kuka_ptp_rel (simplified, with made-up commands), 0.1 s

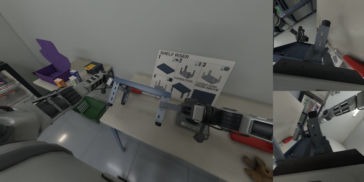R joints 79 51 -109 115 -164 -27 -81, 360 5 203, -1 100 -9, -67 6 74, 28. L joints 47 34 -39 39 127 -107 -59, 470 221 102, -25 -96 -15, 67 -5 -74, 28. Torso joints 484. Base. Head 20 45. Camera 118 28 500, 67 24 -71, 35 -94 0

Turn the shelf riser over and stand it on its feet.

R: PTP_REL {A1 2.29, A2 -0.43, A3 -2.85, A4 0.55, A5 0.70, A6 0.63, A7 -4.28}
R: GRIP(0.1)
L: PTP_REL {A1 0.19, A2 0.14, A3 0.10, A4 1.04, A5 -0.89, A6 0.81, A7 -2.78}
L: GRIP(17.5)
